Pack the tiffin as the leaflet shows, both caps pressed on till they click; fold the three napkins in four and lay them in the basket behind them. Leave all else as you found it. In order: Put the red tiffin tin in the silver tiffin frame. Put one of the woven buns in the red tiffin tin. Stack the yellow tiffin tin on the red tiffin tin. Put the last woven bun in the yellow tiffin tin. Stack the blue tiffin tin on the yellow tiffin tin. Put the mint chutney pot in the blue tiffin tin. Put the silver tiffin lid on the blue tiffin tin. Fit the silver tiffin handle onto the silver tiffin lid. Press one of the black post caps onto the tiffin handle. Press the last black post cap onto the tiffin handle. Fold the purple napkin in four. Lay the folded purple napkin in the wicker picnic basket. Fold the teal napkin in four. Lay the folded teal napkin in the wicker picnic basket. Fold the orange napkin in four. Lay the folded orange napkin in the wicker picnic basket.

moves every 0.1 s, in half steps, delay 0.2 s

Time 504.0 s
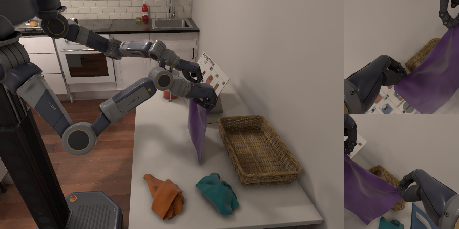C534 R535617438536593512588462529000t516548621i523555624m506555624r490543556l478542551e434613386 L531623492537593495408537513000t516439616i524450624m505459618r490457556l478458551e427599548

R474514498 L480522498
R474512498 L476520498
R472514499 L474516498
R472516497 L472516499
R474516498 L470516497
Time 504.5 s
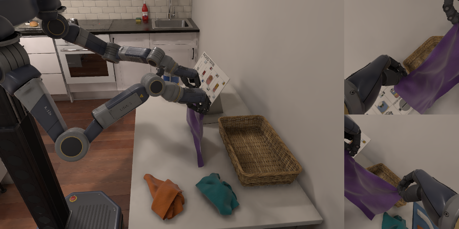C534 R529622437536593512588462529000t516548621i523555624m506555624r490543556l478542551e428618384 L528630492537593495408538513000t516439616i524450624m505459618r490457556l478458551e424604547

R476516498 L470516497
R478518498 L472516497
R478520498 L474518498
R478518498 L474520498e484510503
R478518498 L474522498e484510503
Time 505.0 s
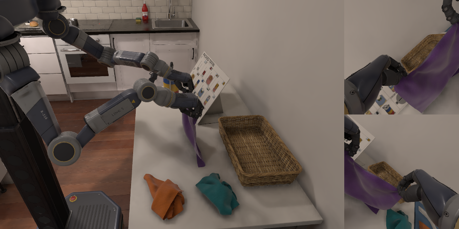C534 R523627436536593512588462528000t516548621i523555624m506555624r490543556l478542551e421622385 L521635492537593495408538513000t516439616i524450624m505459618r490457556l478458551e417609547

R478520498 L476520498e482514498
R476520498 L474522496e480516496
R476518498 L476520498e480516496
R478518498 L476520498e478516494
R478520498 L476522498e478516494
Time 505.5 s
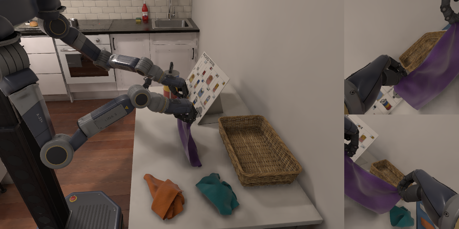C534 R517633436536593512588462529000t516548621i523555624m506555624r490543556l478542551e413626386 L515641491537593495408538513000t516439616i524450624m505459618r490457556l478458551e411614548

R478520498 L476522500e478516494
R478518498 L474522498
R478518498 L474520498
R476520498 L476520498
R478520498 L476522498
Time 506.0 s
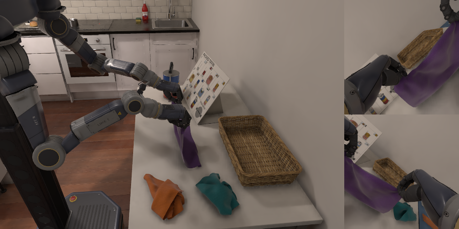C534 R512638436536593512588462529000t516548621i523555624m506555624r490543556l478542551e406630389 L509647490537593495408538513000t516439616i524450624m505459618r490457556l478458551e404619546

R478518498 L476522498
R478518498 L476520498
R478520498 L476520498
R478520498 L476522498
R476518498 L474522498
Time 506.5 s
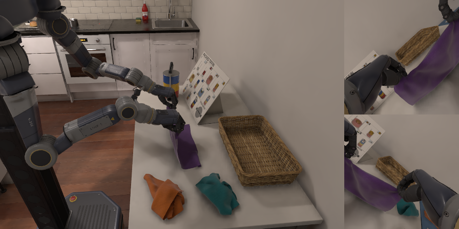C534 R506643435536593512588462529000t516548621i523555624m506555624r490543556l478542551e397632392 L503653490537593495408538513000t516439616i524450624m505459618r490457556l478458551e396623543

R476518498 L476522498
R478518498 L476522498
R478520498 L476522498
R478520498 L476520498
R478518498 L476520498e476504496
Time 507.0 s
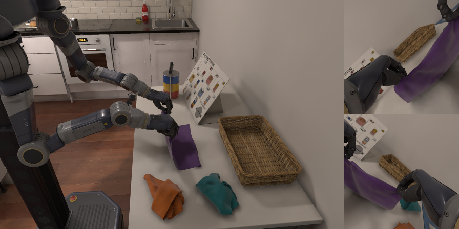C534 R500649435536593512588462529000t516548621i523555624m506555624r490543556l478542551e388634397 L497659489537593495408538513000t516439616i524450624m505459618r490457556l478458551e388627540

R480516498 L476520498e480504496
R482514498 L480516500e482504494
R488510497 L486510499e488504495
R492506497 L490506499e494502495
Le498500498
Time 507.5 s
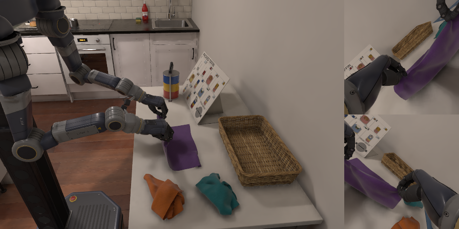C534 R495654434536593512588462529000t516548621i523555624m506555624r490543556l478542551e381634404 L491665489537593495408538513000t516439616i524450624m505459618r490457556l478458551e381629537

hold
R498500500
hold
hold
hold
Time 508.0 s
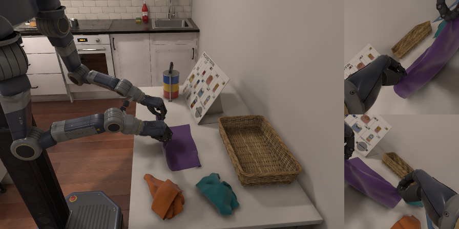C534 R495655434536593512588462529000t516548621i523555624m506555624r490543556l478542551e379634405 L490666489537593495408538513000t516439616i524450624m505459618r490457556l478458551e380629537

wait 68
R500498500 L500498500
R502500500500500498500 L504498500
R508502501 L508496501500500496500
R514502499502500496500 L510494499501502494500
R518502500 L514492501501500494500
R520502500501502494500 L518492502499500494500
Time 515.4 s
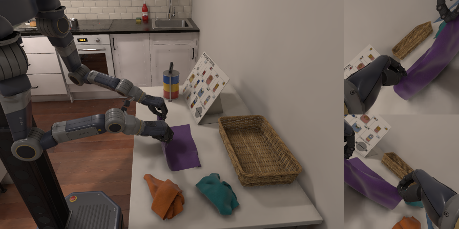C534 R496655434537592512588461528000t516548621i523555624m506555624r490543556l478542551e380634404 L492665489539592495409539513000t516439616i524450624m505459618r490457556l478458551e380629537

R520504502501502494500 L518492500499500494500
R520502502503500494500 L518490502499500492500
R520502502503500494500 L518490502499500492500
R520504500501500494500 L518492502499500492500
R520504502500500496500 L520494502499500492500
